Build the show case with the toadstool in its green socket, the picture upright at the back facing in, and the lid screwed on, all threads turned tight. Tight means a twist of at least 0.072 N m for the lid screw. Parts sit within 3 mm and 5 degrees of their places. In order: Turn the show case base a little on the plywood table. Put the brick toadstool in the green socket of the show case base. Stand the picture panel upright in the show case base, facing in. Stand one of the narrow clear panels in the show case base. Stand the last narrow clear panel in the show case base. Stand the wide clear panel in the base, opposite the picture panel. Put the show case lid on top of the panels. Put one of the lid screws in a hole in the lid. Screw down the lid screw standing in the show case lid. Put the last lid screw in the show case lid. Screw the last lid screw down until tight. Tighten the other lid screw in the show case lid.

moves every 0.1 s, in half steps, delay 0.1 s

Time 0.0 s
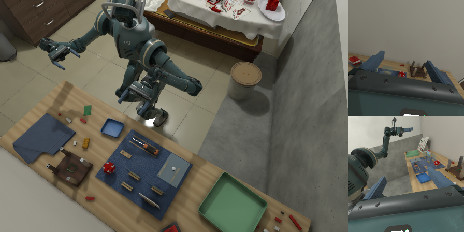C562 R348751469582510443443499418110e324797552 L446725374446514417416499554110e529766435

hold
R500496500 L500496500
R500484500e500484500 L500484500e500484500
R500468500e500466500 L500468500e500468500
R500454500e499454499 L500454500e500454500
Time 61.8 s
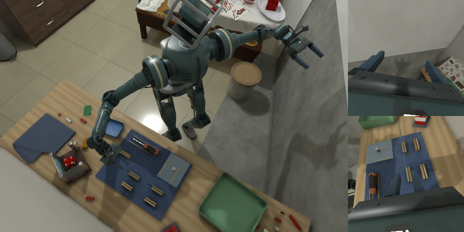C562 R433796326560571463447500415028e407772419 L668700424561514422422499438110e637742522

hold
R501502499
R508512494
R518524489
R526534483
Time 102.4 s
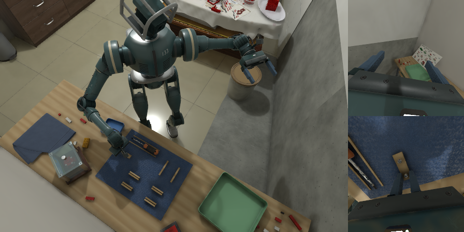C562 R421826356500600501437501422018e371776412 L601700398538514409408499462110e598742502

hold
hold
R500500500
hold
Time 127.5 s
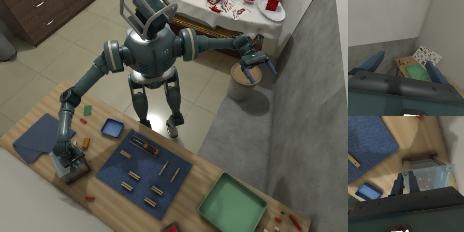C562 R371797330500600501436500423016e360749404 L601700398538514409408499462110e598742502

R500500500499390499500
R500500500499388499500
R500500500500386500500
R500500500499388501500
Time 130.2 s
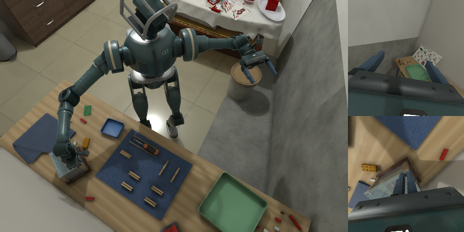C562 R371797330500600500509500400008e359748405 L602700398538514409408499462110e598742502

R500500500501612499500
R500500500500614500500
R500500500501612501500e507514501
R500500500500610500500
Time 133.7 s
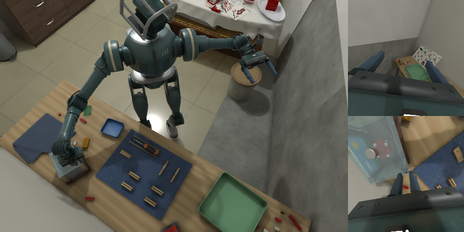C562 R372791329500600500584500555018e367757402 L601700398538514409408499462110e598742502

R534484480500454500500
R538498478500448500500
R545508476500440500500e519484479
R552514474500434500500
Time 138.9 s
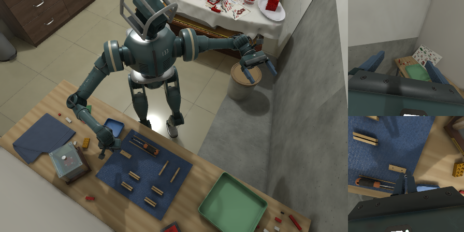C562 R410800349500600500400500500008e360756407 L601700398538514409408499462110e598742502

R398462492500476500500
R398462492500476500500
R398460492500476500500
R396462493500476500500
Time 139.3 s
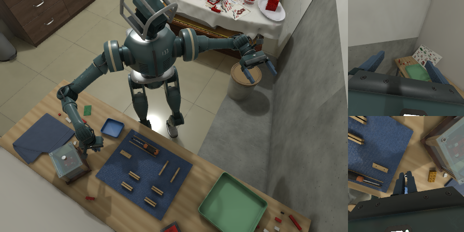C562 R388792348501600500402501482008e351748414 L601700398538514409408499462110e598742502

R395466492499476501500
R395472492500476503500
R393480491501476501500
R390490491500474500500
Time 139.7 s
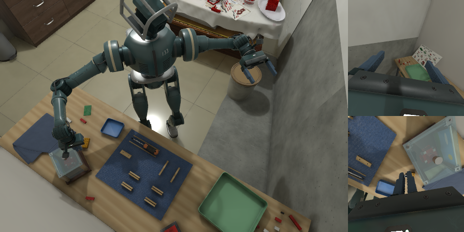C562 R365785346500600500406500465008e347742418 L601700398538514409408499462110e598742502

R389496492499474501500
R389498492499474501500
R396498491499476501500
R402500490499478501500
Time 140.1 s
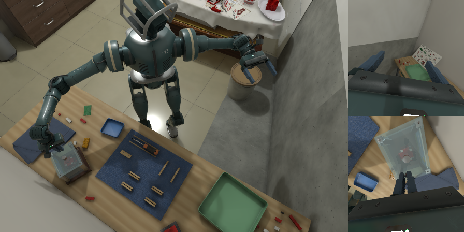C562 R342784345500600501414501449008e346740418 L601700398538514409408499462110e598742502

R422500492499482501500
R446500495499486501500
R473500497
R490500499501498501500
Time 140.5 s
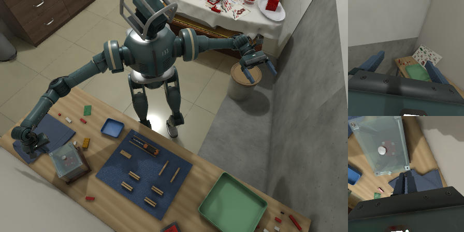C562 R327784343500600500421500439008e349739415 L601700398538514409408499462110e598742502

hold
hold
R503504500500476500500
R503508500500450500500
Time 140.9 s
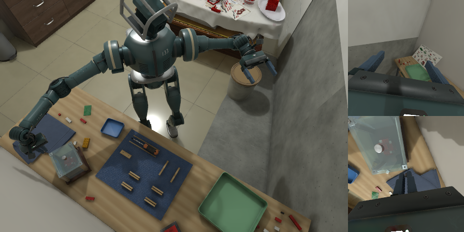C562 R326784343500600501422500437008e349739414 L602700398538514409408499462110e598742502

R503510500500426500500
R501512501500408500500
R503512503500398500500
R501512501499396499500
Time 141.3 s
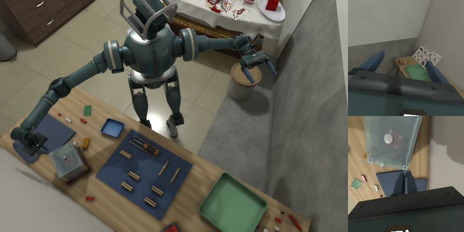C562 R327786343500600501469501405008e348739415 L602700398538514409408499462110e598742502

R501512501497396500500
R501514501499398501500
R501514501500398500500
R503512500500400500500
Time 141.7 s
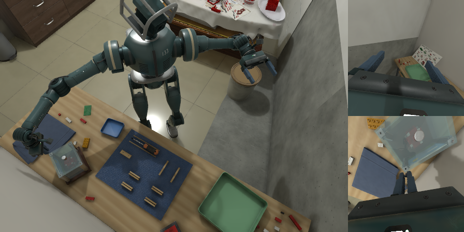C562 R327789344500600500543500410008e348739416 L601700398538514409408499462110e598742502

R503510500500416500500
R501506501499440501500
R501504501500466500500
hold
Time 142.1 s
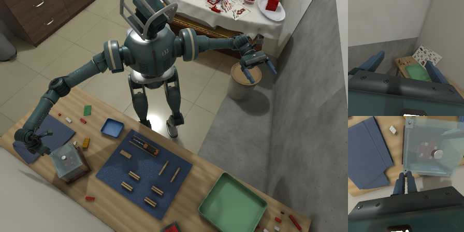C562 R328791344500600500583500445008e347739417 L601700398538514409408499462110e598742502

R500500500
hold
hold
R499508499
R499514499
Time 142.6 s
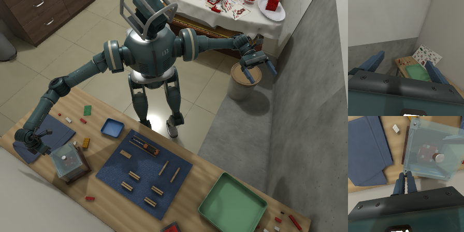C562 R328791344500600500585500447008e348740416 L602700398538514409408499462110e598742502

R499516499
R500512500
R500510500
R500510500
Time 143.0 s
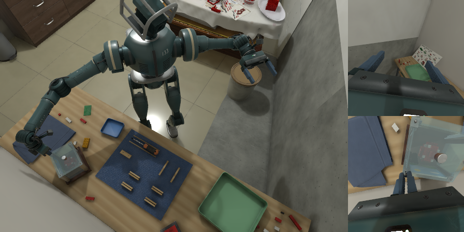C562 R327794344500600500585500447008e348740416 L601700398538514409408499462110e598742502

R500510500
R500510500
hold
hold
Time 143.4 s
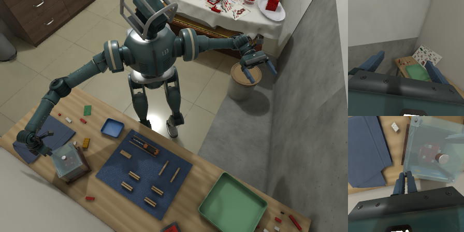C562 R327795344500600500585500447008e348741416 L602700399538514409408499462110e598742502

R500508500501500501500
hold
hold
R500500500
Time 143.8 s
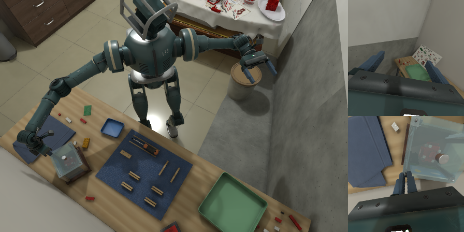C562 R327795344500600500584500446008e348741416 L602700399538514409408499462110e598742502

R500494500
R500492500
hold
R500502500
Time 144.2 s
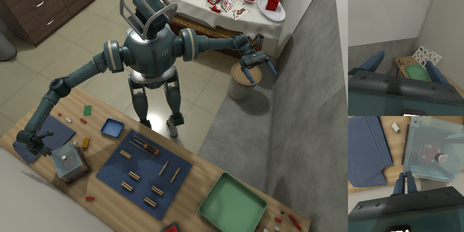C562 R328794344500600500585500447008e348740416 L602700398538514409408499462110e598742502

R500508500
R500510500
R500510500
hold
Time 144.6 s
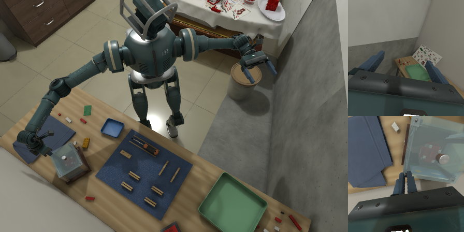C562 R327796344500600500585500447008e348741416 L601700398538514409408499462110e598742502

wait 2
R501504499
hold
R501508499
R500508497499508499500
R500510497499548499500
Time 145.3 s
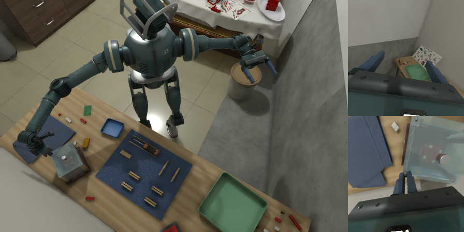C562 R327796344500600500583500445008e348741416 L602700399538514409408499462110e598742502

R501510496501592499500
R500510497501614499500
R500510497500618500500
R500510497500618500500
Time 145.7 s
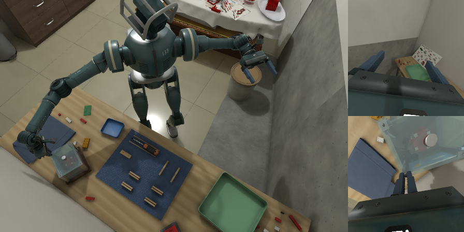C562 R328796344500600500524500403008e348741416 L602700399538514409408499462110e598742502

R500510497500620500500
R500510497500620500500
R500508497500620500500
R500508497499620499500
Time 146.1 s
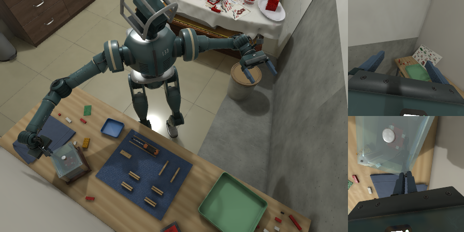C562 R328796344499600500442500419008e349742416 L602700399538514409408499462110e598742502

R500508497499620499500
R499508499500620497500
R499508499501620499500
R499508499500620500500
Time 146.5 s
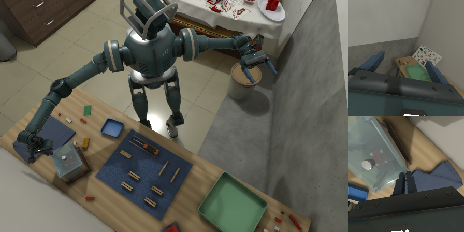C562 R328796344500600500400500492008e349742416 L602700399538514409408499462110e598742502

R499508499500620500500
R499508499500620500500
R500508497501620499500
R500508497500620500500e504514496
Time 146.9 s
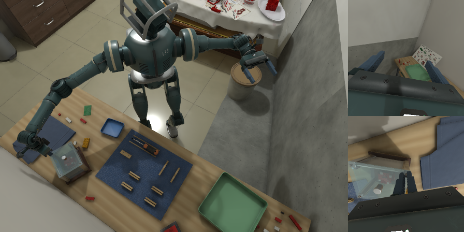C562 R327796344500600500429500571008e349743416 L602700399538514409408499462110e598742502

R500508497500620500500
R500508500500620500500
R500508500501620499500
R500508497501620499500
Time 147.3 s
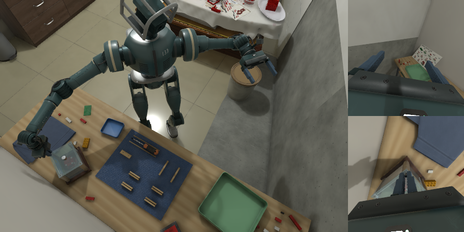C562 R327796344500600500508500600008e349745416 L602700399538514409408499462110e598742502

R500508497500620500500
R500508497500620500500
R500508497499620499500
R500508497499620499500
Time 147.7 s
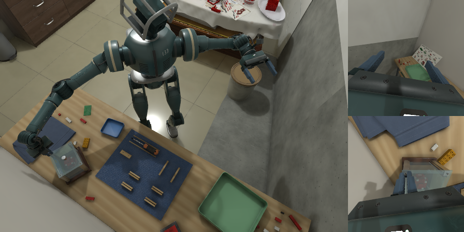C562 R327796344500600500581500558008e350745415 L602700399538514409408499462110e598742502

R500508497500612500500
R501508499501572499500
hold
R500508497500506500500
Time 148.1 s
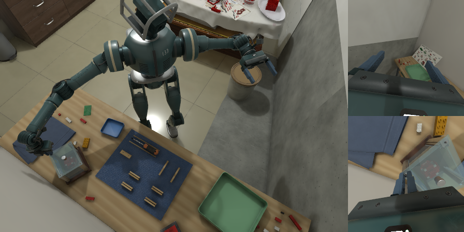C562 R328796344500600500600500509008e350746415 L602700399538514409408499462110e598742502

hold
hold
R500506497499488499510
R499504499499472499507
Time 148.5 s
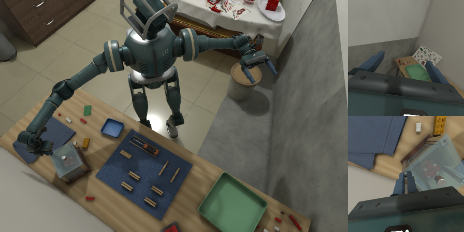C562 R328796344500600500599500511009e350746415 L602700399538514409408499462110e598742502

R500502500500438500500
R500498500499406501500
R500498500499392501500
R500500500499388501500
